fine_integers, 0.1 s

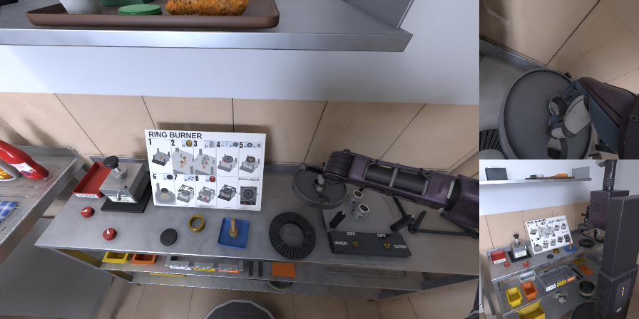R 502 -243 153, -9 5 -99, 89 -44 -10, 21, tips 14 19 92, 13 67 91, 6 38 53, -9 36 47, -18 35 43. Base. Camera 133 1 676, 67 4 -74, 5 -100 0
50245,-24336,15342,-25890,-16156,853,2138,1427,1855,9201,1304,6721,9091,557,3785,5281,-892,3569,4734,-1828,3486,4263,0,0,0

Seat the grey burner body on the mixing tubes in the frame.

49290,-27720,16573,-25707,-15966,1046,684,1716,4705,7388,2003,3503,7289,558,3791,5280,-910,3592,4728,-1772,3412,4317,-2,16,0
